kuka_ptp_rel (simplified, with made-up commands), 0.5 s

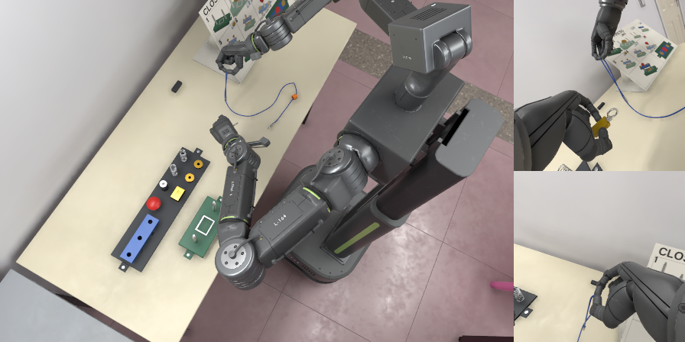R joints 89 24 -95 107 51 -56 101, 515 80 199, -5 48 -88, 100 8 -2, 0, tips 15 33 91, 18 42 92, 6 38 53, -8 36 47, -18 35 43. L joints 45 82 -73 139 15 -35 74, 420 196 125, 24 -27 -93, -90 29 -32, 5, tips 16 -26 90, 16 -50 92, 6 -38 53, -8 -36 47, -18 -35 43. Torso joints 723. Base. Camera 80 643 1292, 15 -32 -94, -79 -60 8

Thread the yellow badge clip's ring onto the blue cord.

R: PTP_REL {A1 2.91, A2 4.47, A3 3.90, A4 0.75, A5 15.41, A6 11.00, A7 -13.32}
R: GRIP(0.1)
L: PTP_REL {A1 -13.63, A2 -16.67, A3 -1.07, A4 -6.49, A5 -44.56, A6 -22.67, A7 15.72}
L: GRIP(0.0)
